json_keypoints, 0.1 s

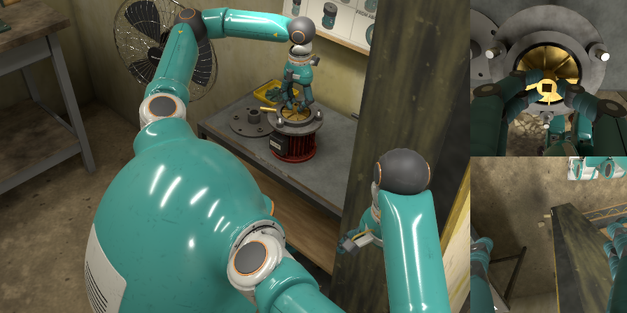R 182 -344 301, 0 0 -100, 0 100 0, 126, tips 0 -75 146, 12 74 147, -12 74 147. L 476 254 175, 0 0 -100, 18 -98 0, 10, tips 0 15 144, 12 -14 146, -12 -12 145. Base. Camera -272 -660 1024, 38 64 -66, 85 -53 -3
{"right": {"points": [181.7, -344.2, 420.6, 181.8, -417.2, 300.6, 181.7, -271.1, 300.6], "thumb": [0.0, -74.9, 145.6], "index": [11.5, 73.6, 146.7], "middle": [-11.5, 73.6, 146.7]}, "left": {"points": [476.0, 254.1, 294.6, 478.3, 239.5, 174.6, 472.9, 269.5, 174.7], "thumb": [0.0, 14.8, 144.2], "index": [11.5, -13.8, 146.0], "middle": [-11.5, -11.7, 145.4]}, "base": [0.0, 0.0, 0.000]}

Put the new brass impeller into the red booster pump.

{"right": {"points": [181.8, -344.1, 421.0, 182.0, -417.2, 301.0, 181.9, -271.1, 301.0]}, "left": {"points": [475.6, 254.4, 290.7, 476.4, 244.7, 170.6, 472.8, 264.9, 170.7], "thumb": [0.0, -7.8, 132.3], "index": [11.5, 6.0, 137.2], "middle": [-11.5, 5.2, 137.6]}, "base": [-0.2, -0.1, 0.000]}
